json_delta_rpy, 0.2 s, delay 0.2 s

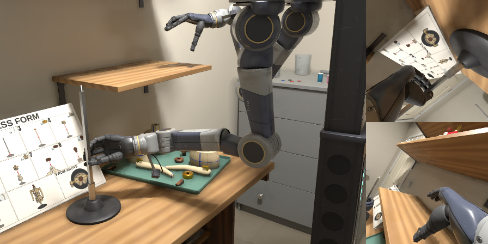R 484 -97 465, 38 55 -74, 57 49 66, 96, tips 15 -12 123, 21 106 124, 4 106 125, -13 107 122, -28 104 102. L 501 388 153, 16 99 -1, -98 16 11, 5, tips 15 -34 124, 21 -55 126, 4 -54 125, -13 -53 122, -27 -51 109. Base. Camera -227 1043 560, 51 -81 -30, -85 -52 -3

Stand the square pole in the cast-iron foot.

{"left": {"grip": 0.00, "thumb": {"thumb_x": -2.1, "thumb_y": 13.6, "thumb_z": 4.1}, "index": {"index_x": 0.3, "index_y": -8.0, "index_z": 2.8}, "middle": {"middle_x": -0.1, "middle_y": -1.3, "middle_z": 1.1}, "ring": {"ring_x": 0.0, "ring_y": -1.1, "ring_z": 1.5}}}
